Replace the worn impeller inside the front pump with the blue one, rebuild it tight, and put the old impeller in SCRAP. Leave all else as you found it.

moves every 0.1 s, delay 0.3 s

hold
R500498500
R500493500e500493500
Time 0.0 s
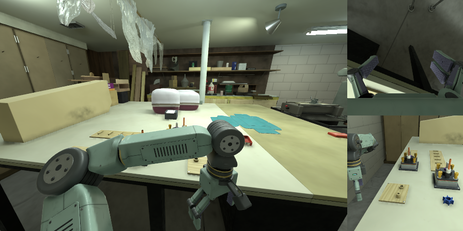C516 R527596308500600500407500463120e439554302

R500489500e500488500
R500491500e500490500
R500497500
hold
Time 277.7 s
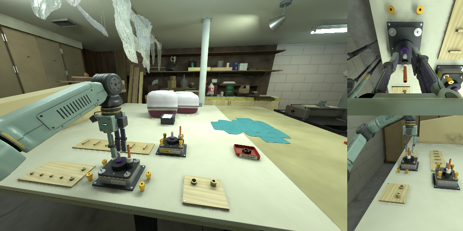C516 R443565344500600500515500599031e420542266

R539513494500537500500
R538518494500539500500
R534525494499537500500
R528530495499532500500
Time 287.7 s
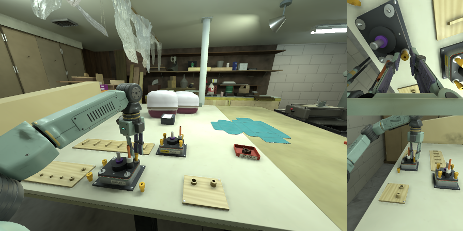C516 R457573352500600500539500592024e423544275

R500499500500451500500e501497498
R500500500500453500490
R500500499500469500500
R500500499500491500500
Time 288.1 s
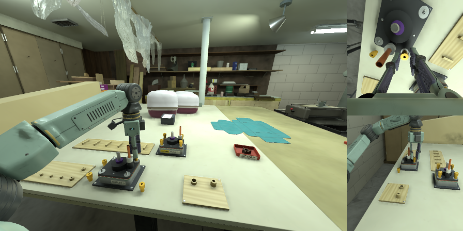C516 R457573352500600500464500593024e423543274

R499499499500518500500
R500499499500540500500
R499499499500549500494e492519511
R499499499500551500500
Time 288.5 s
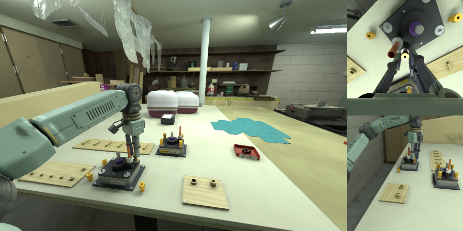C516 R457574352500600500427500568018e424541272

R499499500500552500500
R499500500500552500500
R499500500500550500500
R499500500500551500500e498510506
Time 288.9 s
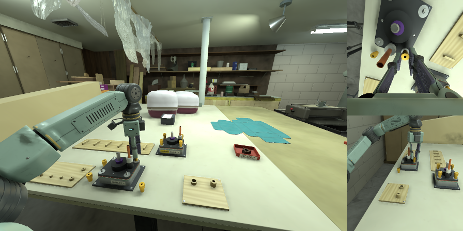C516 R457574351500600500485500599018e421548276

R499500500500551500500e500503502
R499500500500552500500e500500500
R499500500500552500500e500500500
R499500500500551500500e500500500
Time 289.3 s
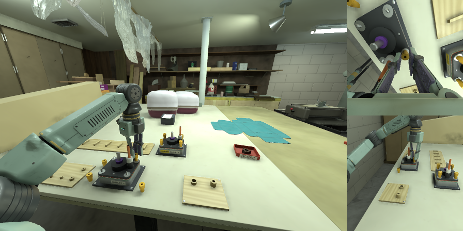C516 R457574352500600500559500581017e420553280

R499500500500551500500e501498500
R499500500500552500500e501498501
R499500500500552500500e500500501
R499500500500547500500e501499502
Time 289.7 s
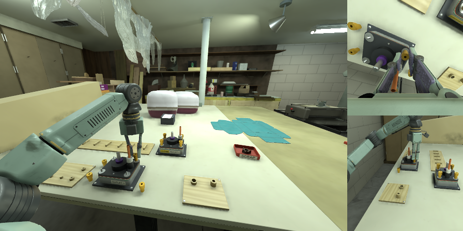C516 R457574352500600500599500516017e420554280

R499500500500529500500
R499499500500511500500
hold
hold
